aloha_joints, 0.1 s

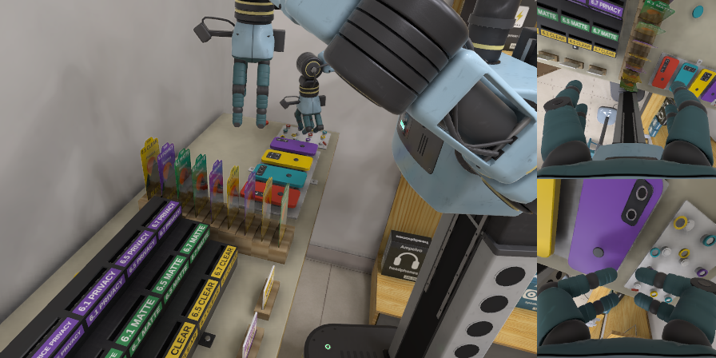R joints 87 116 -103 126 -99 82 -92, 245 -471 60, -11 -2 -99, 22 -98 -1, 18, tips 18 -17 108, 19 17 108, -19 17 108, -19 -17 108. L joints 122 18 -94 86 -60 98 -20, 428 20 336, 0 0 -100, 0 -100 0, 112, tips 19 66 131, 19 -66 131, -19 -66 131, -19 66 131. Torso joints 671. Base. Camera 417 627 568, -4 -85 -53, -100 1 7
[2.130, 0.312, -1.633, 1.508, -1.044, 1.712, -0.354, 1.00, 0.019, 0.066, 0.131, 0.019, -0.066, 0.131, -0.019, -0.066, 0.131, -0.019, 0.066, 0.131, 1.511, 2.030, -1.804, 2.206, -1.721, 1.432, -1.599, 0.16, 0.018, -0.017, 0.108, 0.019, 0.017, 0.108, -0.019, 0.017, 0.108, -0.019, -0.017, 0.108, 0.671, 0.000, 0.000, 0.000]

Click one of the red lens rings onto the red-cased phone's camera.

[2.129, 0.312, -1.634, 1.509, -1.045, 1.712, -0.354, 1.00, 0.019, 0.066, 0.131, 0.019, -0.066, 0.131, -0.019, -0.066, 0.131, -0.019, 0.066, 0.131, 1.497, 2.087, -1.802, 2.107, -1.736, 1.427, -1.867, 0.13, 0.019, -0.015, 0.106, 0.019, 0.013, 0.106, -0.019, 0.014, 0.106, -0.019, -0.014, 0.106, 0.671, 0.000, 0.000, 0.000]
